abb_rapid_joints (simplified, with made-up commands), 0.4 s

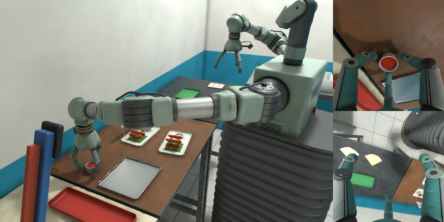R joints 106 63 -77 113 -130 146 86, 398 -337 272, 0 0 -100, 0 100 0, 142, tips 0 -82 147, 71 41 147, -71 41 147. L joints 92 54 -109 60 -106 89 -90, 554 505 30, 0 0 -100, 37 -93 0, 58, tips 0 37 147, 32 -19 147, -32 -18 147. Torso joints 312. Base. Camera -164 933 628, 57 -71 -42, -78 -63 1
T_ROB_R: MoveAbsJ [106.3,62.8,-76.9,113.0,-129.9,146.1,86.1], v10, fine, tool0;
T_ROB_R: g_MoveTo 142.1;
T_ROB_R: Set_thumb [0.0,-81.8,146.7];
T_ROB_R: Set_index [70.7,40.8,146.7];
T_ROB_R: Set_middle [-70.7,40.8,146.7];
T_ROB_L: MoveAbsJ [91.9,53.9,-109.4,59.5,-106.2,89.4,-90.3], v10, fine, tool0;
T_ROB_L: g_MoveTo 58.1;
T_ROB_L: Set_thumb [0.0,36.9,146.8];
T_ROB_L: Set_index [32.2,-18.7,146.7];
T_ROB_L: Set_middle [-32.0,-18.4,146.6];
Set_torso [312.0];
Set_base [0.0,0.0,0.0];

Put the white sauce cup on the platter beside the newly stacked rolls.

T_ROB_L: MoveAbsJ [90.8,53.8,-109.1,59.3,-105.9,88.4,-90.0], v30, fine, tool0;
T_ROB_L: g_MoveTo 58.2;
T_ROB_L: Set_thumb [0.0,37.0,146.7];
T_ROB_L: Set_index [32.3,-18.9,146.7];
T_ROB_L: Set_middle [-32.0,-18.6,146.5];
Set_base [0.0,-0.1,0.0];
